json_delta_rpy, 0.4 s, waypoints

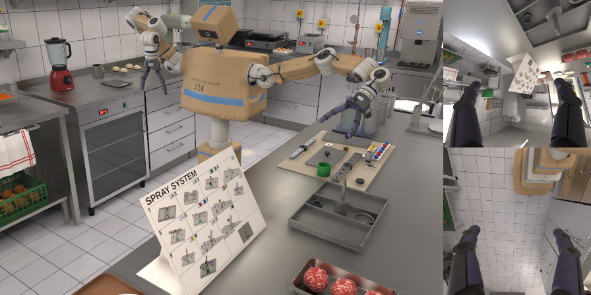R 288 -193 289, 0 0 -100, 0 100 0, 126, tips 0 -74 146, 0 74 147. L 312 702 298, 64 -40 -65, 50 86 -3, 126, tips 0 75 146, 0 -74 147. Base. Camera 1616 1066 774, -77 -50 -40, -55 84 1

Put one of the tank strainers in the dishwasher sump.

{"right": {"position": {"x": 0.0, "y": 0.2, "z": 0.1}, "rotation": {"roll": 0.1, "pitch": 0.0, "yaw": 0.0}}, "left": {"position": {"x": 1.9, "y": 11.9, "z": -3.0}, "rotation": {"roll": 9.1, "pitch": 14.5, "yaw": 4.8}, "index": {"index_x": 0.0, "index_y": -0.1, "index_z": 0.0}}}
